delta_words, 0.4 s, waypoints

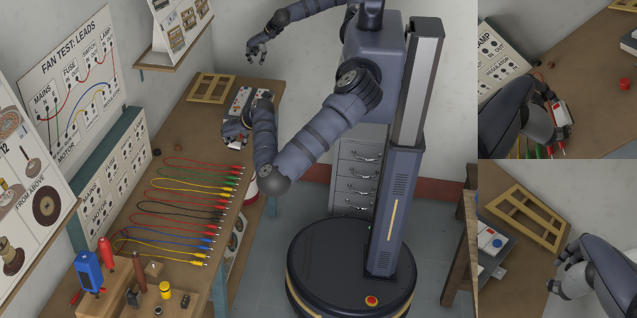R 36 1035 1938, -1 100 0, -97 -1 26, 12, tips 15 28 125, 15 66 125, 6 44 74, -10 40 66, -21 39 60. L -52 1073 1424, -2 99 13, 94 6 -33, 26, tips 15 -18 125, 15 -72 125, 6 -45 63, -10 -42 56, -22 -42 51. Base. Camera 1947, -2 63 78, 100 3 0

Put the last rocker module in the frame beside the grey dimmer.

R right 0t500500500i500500500m500500501r500500500l500500500 L right 43 down 1 away 139 tipaway 2 ccw 3 tipleft 1 close 15t501486498i502513498m500501500r500500500l500500500 B500500500
